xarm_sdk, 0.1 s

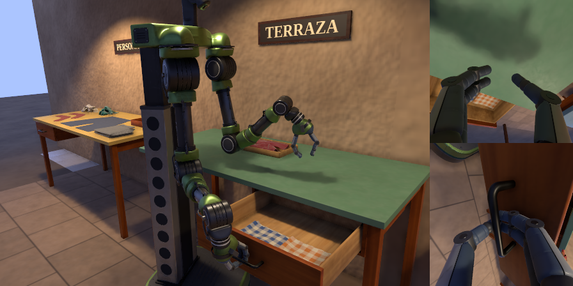R 355 -403 696, 29 64 -71, 29 65 70, 0, tips 0 -8 144, 12 0 143, -12 -1 143. L 510 99 927, 16 -6 -99, 98 10 15, 34, tips 0 26 146, 12 -25 147, -12 -26 147. Base. Camera 617 -1295 1355, -35 90 -26, 94 35 -4
right.set_servo_cartesian([355.1, -403.2, 695.6, 135.2, -0.1, 155.6])
right.set_gripper_position(0)
right.move_thumb(0.0, -8.0, 144.2)
right.move_index(11.5, 0.1, 142.9)
right.move_middle(-11.5, -0.8, 143.4)
left.set_servo_cartesian([509.8, 98.6, 927.4, 171.2, 4.5, 95.3])
left.set_gripper_position(233)
left.move_thumb(0.0, 26.3, 145.6)
left.move_index(11.5, -25.0, 146.6)
left.move_middle(-11.5, -25.5, 147.0)
base.move(0.0, 0.0, 0.0)

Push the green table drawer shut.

right.set_servo_cartesian([367.9, -375.0, 698.9, 135.2, 0.0, 155.6])
right.move_thumb(0.0, 8.1, 136.0)
right.move_index(11.5, -5.3, 140.0)
right.move_middle(-11.5, -8.0, 139.4)
left.set_servo_cartesian([509.9, 99.2, 927.6, 171.2, 4.6, 95.3])
left.move_thumb(0.0, 26.4, 145.7)
left.move_index(11.5, -24.8, 146.5)
left.move_middle(-11.5, -26.2, 146.7)
